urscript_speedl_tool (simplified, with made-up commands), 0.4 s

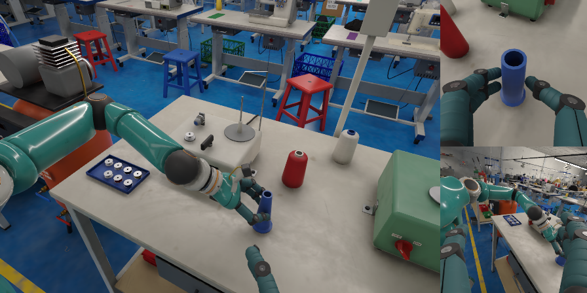R -14 294 112, -53 7 85, 82 -19 53, 126, tips 0 -75 146, 12 74 147, -12 74 147. L 116 522 426, 80 60 5, 4 3 -100, 33, tips 0 25 145, 12 -24 146, -12 -25 146. Camera 1419, 1 62 79, 100 -2 0

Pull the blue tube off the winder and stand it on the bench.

right: speedl(in_tool([0.000, 0.000, 0.000, 0.00, 0.00, 0.00]), a=5)
right: rq_move(0)
right: set_thumb([0.000, 0.000, 0.000])
right: set_index([0.000, 0.000, 0.000])
right: set_middle([0.000, 0.000, 0.000])
left: speedl(in_tool([-0.027, 0.001, 0.020, 0.00, -0.03, 0.01]), a=5)
left: rq_move(218)
left: set_thumb([0.000, 0.000, 0.000])
left: set_index([0.000, 0.000, 0.000])
left: set_middle([0.000, 0.000, 0.000])
